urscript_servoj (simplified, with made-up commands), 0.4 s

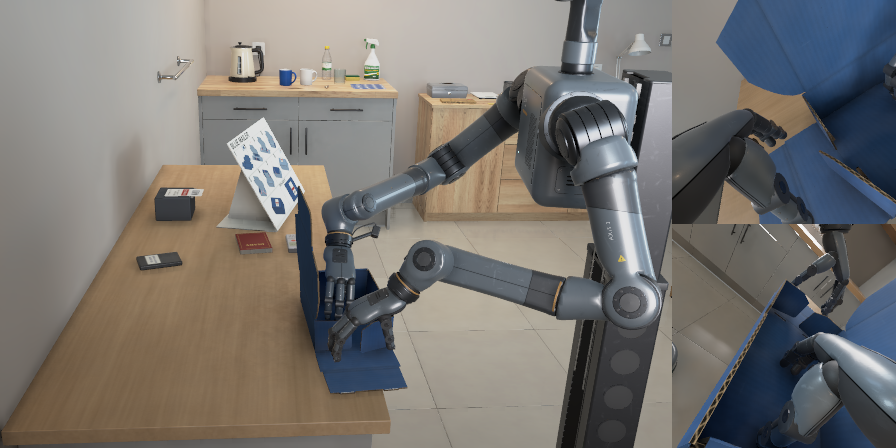R joints 36 28 -56 88 72 -58 -52, 498 25 818, 6 2 -100, -14 99 2, 80, tips 17 -3 123, 28 93 125, 6 94 124, -17 94 121. L joints -21 26 -20 123 -7 -61 47, 436 256 855, 6 -9 -99, -96 -28 -3, 95, tips 17 9 123, 29 -102 125, 6 -103 124, -18 -103 121. Torso joints 737. Base. Camera 384 1426 1519, 9 -94 -34, -99 -10 3
right: servoj([0.6333, 0.4846, -0.9724, 1.5338, 1.2584, -1.0066, -0.9096])
right: rq_move(43)
right: set_thumb([0.017, -0.003, 0.123])
right: set_index([0.028, 0.093, 0.125])
right: set_middle([0.006, 0.094, 0.124])
right: set_ring([-0.017, 0.094, 0.121])
left: servoj([-0.3704, 0.4465, -0.3461, 2.1447, -0.1135, -1.0688, 0.8217])
left: rq_move(2)
left: set_thumb([0.017, 0.009, 0.123])
left: set_index([0.029, -0.102, 0.125])
left: set_middle([0.006, -0.103, 0.124])
left: set_ring([-0.018, -0.103, 0.121])
set_torso([0.737])
set_base([0.000, 0.000, 0.0000])

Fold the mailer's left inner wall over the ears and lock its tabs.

right: servoj([0.6280, 0.4694, -0.9822, 1.4941, 1.2584, -0.9891, -0.9344])
right: rq_move(53)
right: set_thumb([0.017, 0.001, 0.123])
right: set_ring([-0.016, 0.094, 0.122])
left: servoj([-0.3017, 0.3646, -0.4068, 2.0639, -0.2764, -1.2028, 0.8989])
left: set_thumb([0.017, 0.010, 0.123])
left: set_middle([0.006, -0.102, 0.125])
set_torso([0.736])
set_base([0.000, 0.000, -0.0004])
